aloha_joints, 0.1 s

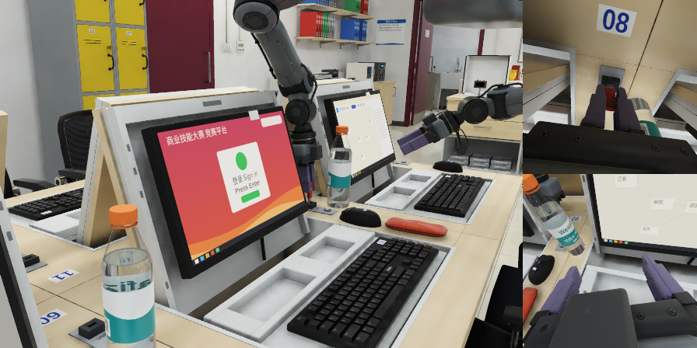R joints -42 6 14 122 -49 -17 4, 302 -176 158, 65 54 -53, 64 -77 -1, 94. L joints 72 20 -119 84 -54 -5 -7, 398 116 60, -13 -4 -99, 32 -95 0, 17. Torso joints 547. Base. Camera -476 987 406, 75 -61 -24, -63 -78 1
[1.261, 0.353, -2.081, 1.459, -0.945, -0.086, -0.130, 0.18, -0.734, 0.106, 0.242, 2.135, -0.847, -0.290, 0.069, 1.00, 0.547, 0.000, 0.000, 0.000]

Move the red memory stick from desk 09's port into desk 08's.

[1.258, 0.346, -2.081, 1.455, -0.942, -0.097, -0.125, 0.00, -0.734, 0.107, 0.243, 2.136, -0.848, -0.290, 0.071, 1.00, 0.547, 0.000, 0.000, 0.000]
